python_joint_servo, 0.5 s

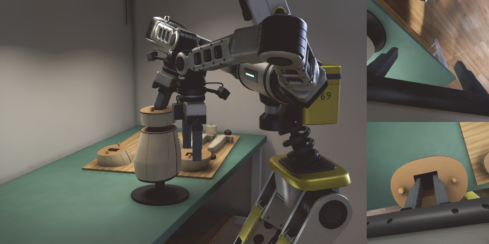R joints 112 16 -92 115 -85 99 130, 365 -43 250, 31 -21 -93, -55 -84 0, 22. L joints 133 54 -125 132 -71 76 -112, 320 200 199, 0 0 -100, 0 100 0, 110. Torso joints 378. Base. Camera 566 1414 524, -18 -96 -20, -98 18 0
right.servo_j([1.959, 0.287, -1.605, 2.013, -1.490, 1.736, 2.268])
right.gripper.move(0.022)
left.servo_j([2.316, 0.942, -2.178, 2.299, -1.236, 1.326, -1.957])
left.gripper.move(0.110)
torso.move(0.378)
base.move(0.000, 0.000, 0.000)

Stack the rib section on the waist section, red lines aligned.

right.servo_j([1.948, 0.283, -1.616, 2.014, -1.505, 1.728, 2.272])
right.gripper.move(0.028)
